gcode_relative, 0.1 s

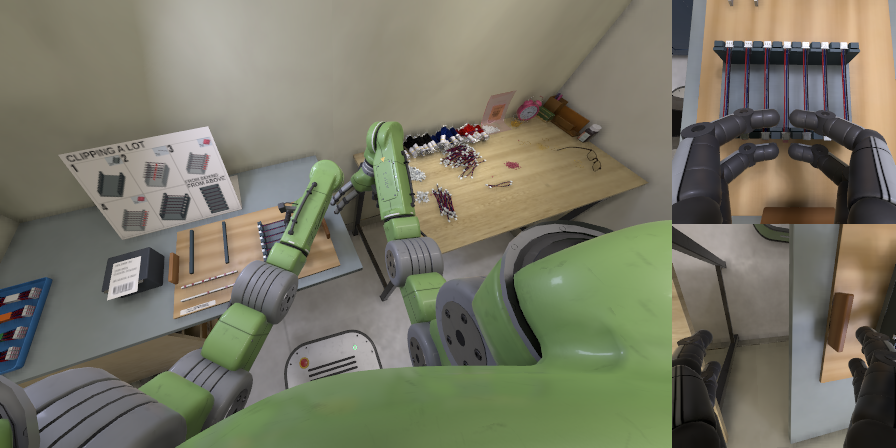R 528 -204 105, -2 22 -97, -8 97 23, 126, tips 19 -78 144, 18 79 144, -18 78 144, -18 -78 144. L 490 25 72, -3 50 -86, 100 6 0, 8, tips 18 12 131, 18 -12 131, -18 -12 130, -18 12 131. Base. Camera 101 -20 712, 51 -13 -85, -25 -97 0

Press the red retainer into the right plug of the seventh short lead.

T1 G91 G1 X-2.3 Y21.4 Z-1.2 A-1.1 B-0.1 C0.5 S126.1
T2 G91 G1 X-8.3 Y18.6 Z1.7 A0.0 B0.0 C0.0 S8.3
